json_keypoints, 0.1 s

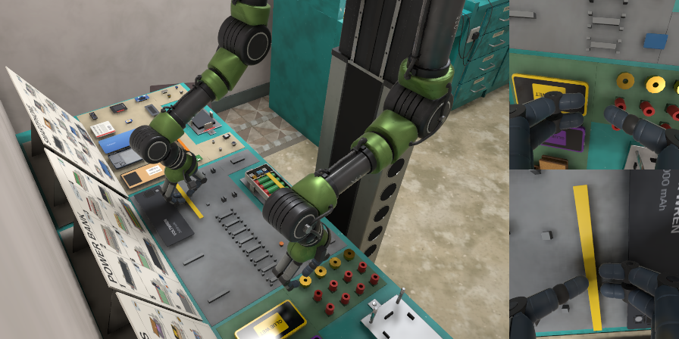R 378 -169 810, 0 0 -100, 100 0 0, 11, tips 0 -14 128, 12 13 130, -12 14 130. L 313 246 883, 12 1 -99, -99 0 -12, 20, tips 0 19 130, 12 -18 131, -12 -18 131. Base. Camera 695 623 1670, -42 -61 -67, -83 56 2
{"right": {"points": [378.7, -168.4, 930.4, 362.9, -168.7, 810.5, 393.7, -168.8, 810.4], "thumb": [0.0, -14.4, 128.2], "index": [11.5, 13.5, 130.3], "middle": [-11.5, 13.5, 130.3]}, "left": {"points": [298.2, 245.4, 1001.6, 293.4, 246.0, 880.1, 332.9, 246.0, 885.0], "thumb": [0.0, 18.9, 129.6], "index": [11.5, -18.0, 131.0], "middle": [-11.5, -18.1, 130.9]}, "base": [0.0, 0.0, 0.000]}

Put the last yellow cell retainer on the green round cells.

{"right": {"points": [378.3, -168.4, 927.8, 361.2, -168.7, 807.8, 394.9, -168.8, 807.8], "thumb": [0.0, -16.0, 129.8], "index": [11.5, 14.2, 130.5], "middle": [-11.5, 14.5, 130.3]}, "left": {"points": [297.9, 245.5, 1001.6, 293.1, 246.1, 880.0, 332.6, 246.1, 885.0], "thumb": [0.0, 19.4, 130.2], "index": [11.5, -18.7, 130.9], "middle": [-11.5, -18.7, 130.9]}, "base": [0.2, 0.1, 0.000]}
